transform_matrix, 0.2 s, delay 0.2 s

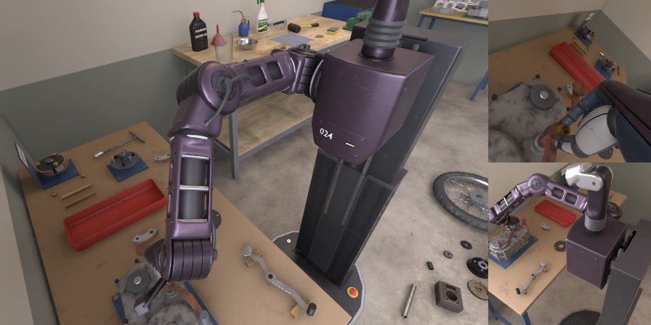R 568 -90 969, 5 1 -100, 1 -100 -1, 5, tips 12 27 105, 13 52 106, 6 37 62, -9 33 55, -18 33 50. Base. Camera 614 199 1490, -52 -54 -66, -72 70 -1
matrix: 0.999 0.013 0.047 0.568 0.012 -1.000 0.007 -0.090 0.047 -0.007 -0.999 0.969; gripper: 0.005; thumb: 0.012 0.027 0.105; index: 0.013 0.052 0.106; middle: 0.006 0.037 0.062; ring: -0.009 0.033 0.055; little: -0.018 0.033 0.050
base: 0.000 0.000 0.000

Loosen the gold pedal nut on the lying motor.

matrix: 0.993 0.111 0.052 0.569 0.110 -0.994 0.008 -0.091 0.053 -0.002 -0.999 0.970; gripper: 0.000; thumb: 0.013 0.039 0.102; index: 0.015 0.040 0.102; middle: 0.006 0.037 0.059; ring: -0.009 0.034 0.053; little: -0.017 0.033 0.048
